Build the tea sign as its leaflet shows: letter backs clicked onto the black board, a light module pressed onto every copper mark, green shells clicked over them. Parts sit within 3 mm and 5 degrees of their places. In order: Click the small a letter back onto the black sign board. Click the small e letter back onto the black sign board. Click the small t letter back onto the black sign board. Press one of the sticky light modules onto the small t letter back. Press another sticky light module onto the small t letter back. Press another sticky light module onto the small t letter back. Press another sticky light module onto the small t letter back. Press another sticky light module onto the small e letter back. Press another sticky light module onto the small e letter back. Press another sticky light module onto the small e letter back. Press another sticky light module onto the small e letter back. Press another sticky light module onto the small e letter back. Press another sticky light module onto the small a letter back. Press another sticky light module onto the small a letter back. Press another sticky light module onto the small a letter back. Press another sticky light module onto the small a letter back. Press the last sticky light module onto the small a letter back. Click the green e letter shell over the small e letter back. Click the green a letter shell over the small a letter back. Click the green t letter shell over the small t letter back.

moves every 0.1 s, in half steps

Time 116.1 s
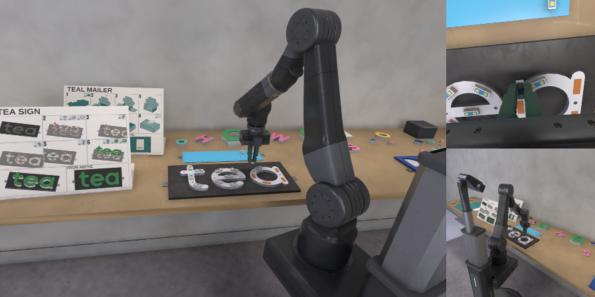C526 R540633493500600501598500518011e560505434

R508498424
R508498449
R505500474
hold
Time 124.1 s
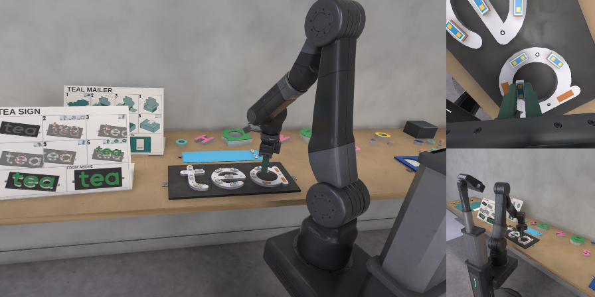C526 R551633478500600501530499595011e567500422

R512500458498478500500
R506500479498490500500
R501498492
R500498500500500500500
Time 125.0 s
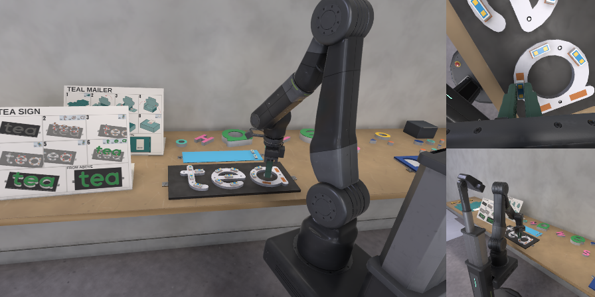C526 R553634470500600500516500599011e568500420

R500532498
R500528498
R500520500
R500516500
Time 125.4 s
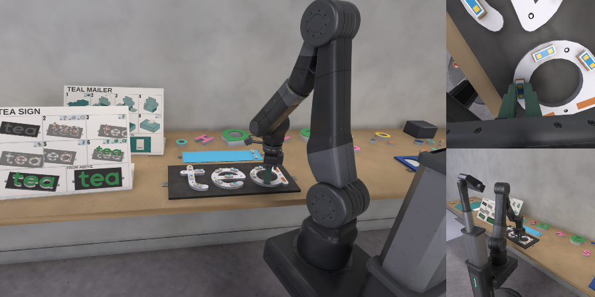C526 R553640470500600500516500599011e564502425

hold
R500508498
hold
hold
R500506498
R500504498500500500513
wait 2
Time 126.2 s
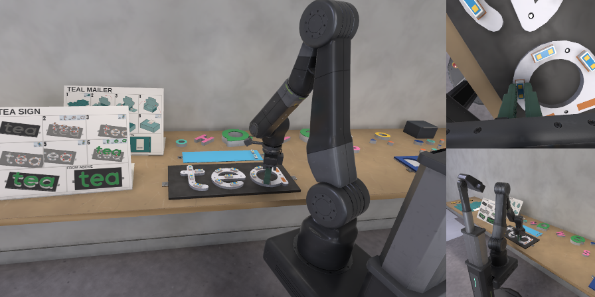C526 R553640470500600500516500599011e564502425

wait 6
R502500500
R502502500
hold
hold
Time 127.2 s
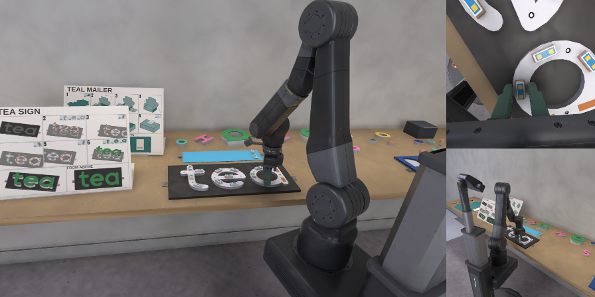C526 R553641470500600500516500599024e564502426

R502482500
R501464506500502500503
R498462530500518500500
R495472560500536500500
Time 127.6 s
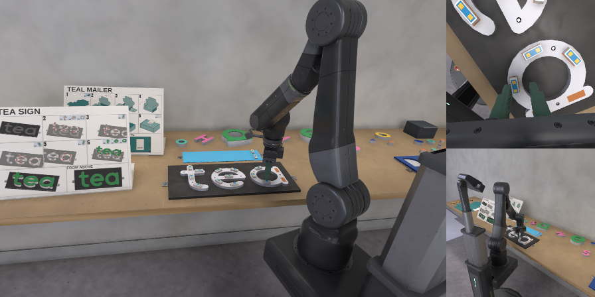C526 R553635473500600500521500598027e567501423

R493488592500554500500
R493500611500566500500
R492506619500570500500
R492506619500570500500
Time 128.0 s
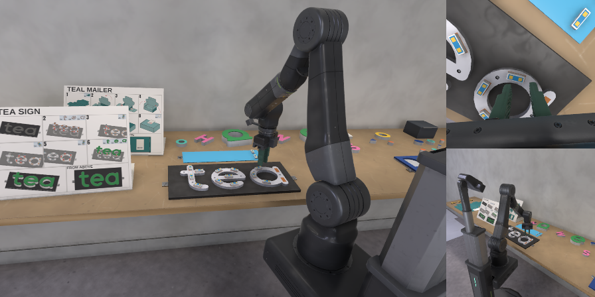C526 R551634495500600500563500578027e564506436

R492506617502570500500
R493504613502568500500
R493504600502562500500
R494504584502552500500
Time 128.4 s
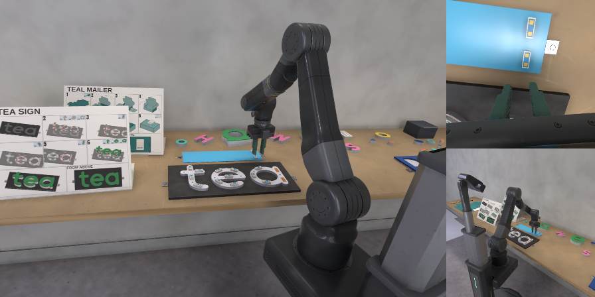C526 R549636522500600500594500534027e561514452

R497502560502536500500
R499500538500524500500
R499498518500512500500
hold
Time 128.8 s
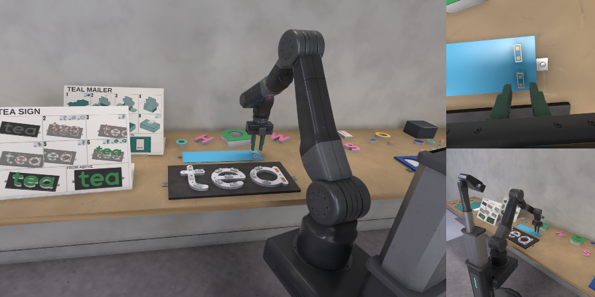C526 R549636530500600499598500519027e560519459

hold
hold
hold
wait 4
R500516498
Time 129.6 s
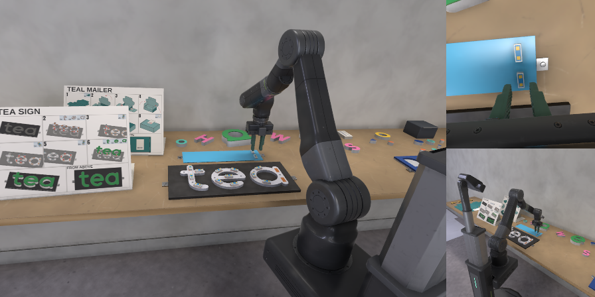C526 R549636530500600500598500519027e560519459

R500532498
R500540498
R500534498502500500473
R500522498
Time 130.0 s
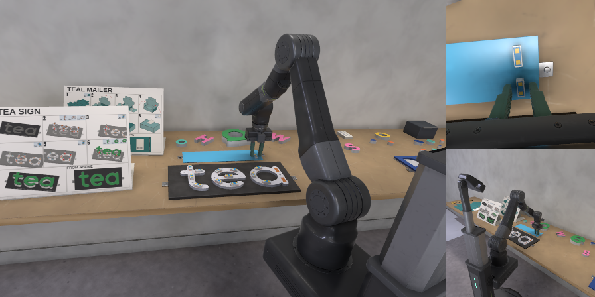C526 R549644530500600500598500519027e558522462

R500510498
hold
hold
hold
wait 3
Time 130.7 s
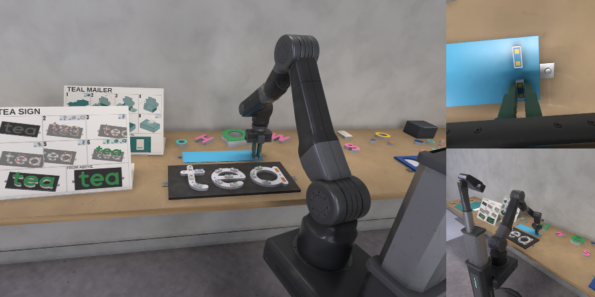C526 R549645529500600500598500519011e558523463

R500482500
R500466498
R507448487
R514440470
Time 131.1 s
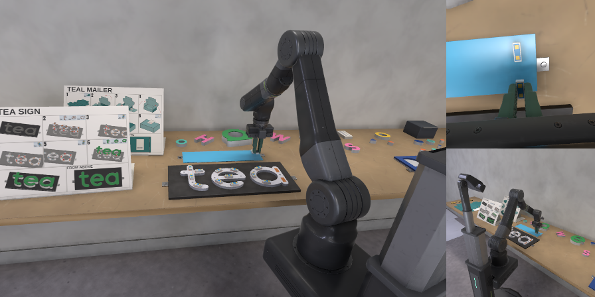C526 R549639529500600501598500519011e560519459

R530454440
R544478417
R550494406
R548498405
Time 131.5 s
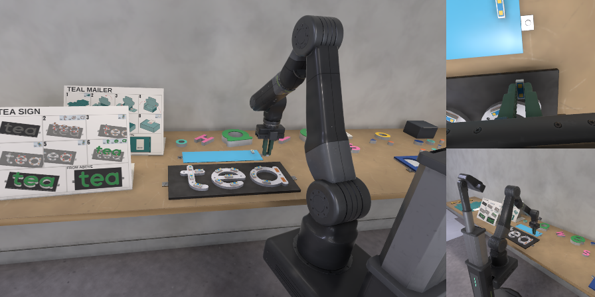C526 R559633510499600501598501519011e566510446

R545500413
R538500426
R529498444
R520498461
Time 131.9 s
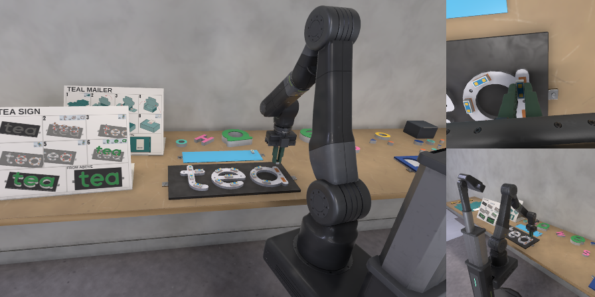C526 R566633496499600501598500519011e570504436

R510500480
hold
hold
hold
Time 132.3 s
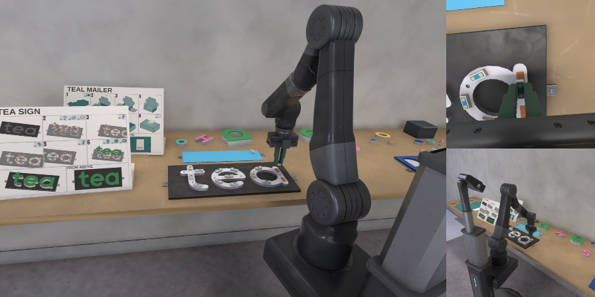C526 R567633495500600500598500519011e571504435

hold
R500514500
R500528500
R500532498
R500526498
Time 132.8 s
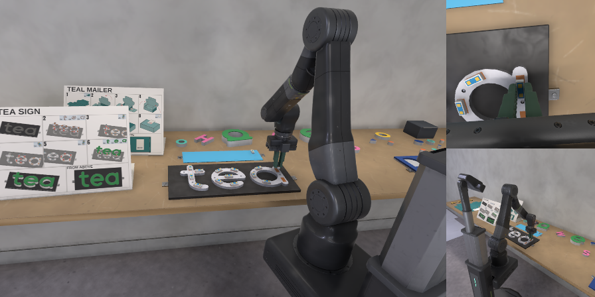C526 R567638495500600500598500519011e570505439

R500520498
R500516498
R500510500
hold
